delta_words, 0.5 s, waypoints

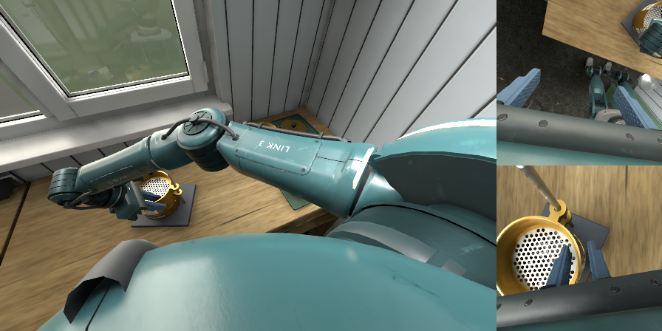R -264 491 262, 40 87 29, 60 0 -80, 25. L -466 121 26, 0 100 0, 86 0 51, 110. Base. Head -31 51. Camera 1397, 0 77 64, 100 0 0

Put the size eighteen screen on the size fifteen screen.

R right 50 up 51 away 4 ccw 2 tipleft 1 B500500500
